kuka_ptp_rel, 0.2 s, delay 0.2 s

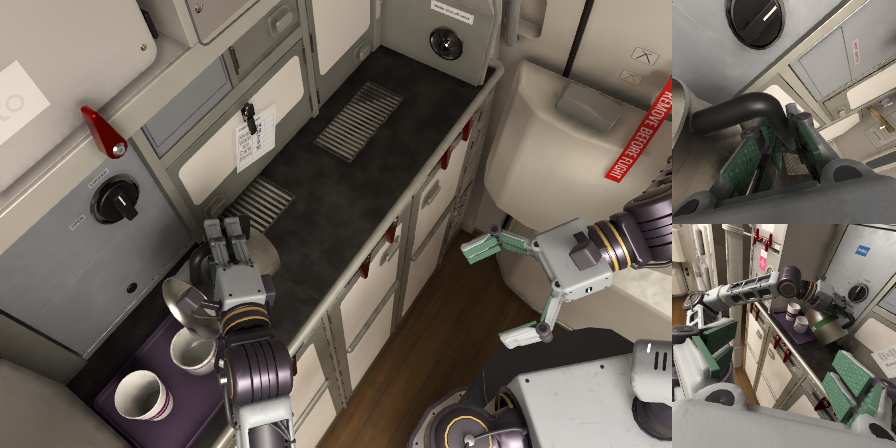R joints 101 8 -47 119 -87 60 30, 188 224 265, -9 92 -37, 100 10 0, 112. L joints 95 136 -52 134 96 -42 -91, 370 566 225, 97 18 -15, 20 -31 93, 17. Torso joints 339. Camera -32 418 906, 49 -3 -87, -16 -98 -6

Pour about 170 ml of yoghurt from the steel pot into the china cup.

R: PTP_REL {A1 0.13, A2 -0.08, A3 0.03, A4 -0.09, A5 0.03, A6 0.04, A7 0.05}
L: PTP_REL {A1 3.59, A2 1.10, A3 -2.29, A4 -0.30, A5 1.27, A6 1.67, A7 0.20}
L: GRIP(0.0)
